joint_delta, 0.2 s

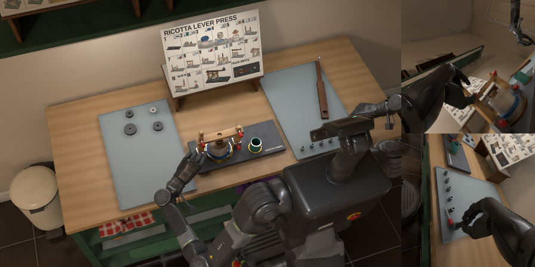R joints 66 94 -99 108 119 -32 -62, 312 -412 91, 0 0 -100, 65 76 0, 7, tips 15 35 124, 24 57 126, 6 58 125, -10 40 64, -21 39 58. L joints -18 34 15 97 143 -68 -121, 358 280 168, 67 -65 -36, 2 50 -87, 16, tips 15 -25 124, 15 -69 126, 7 -44 74, -10 -40 66, -22 -39 59. Torso joints 368. Base. Camera -403 583 1708, 48 -19 -86, -35 -94 1

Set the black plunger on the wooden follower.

R508514519515485477525493t502515495i497491497m500494497r500500498l501500498 L500500500500500500500499t500500500i499500500m500500500r500500500l500500500 B500500500
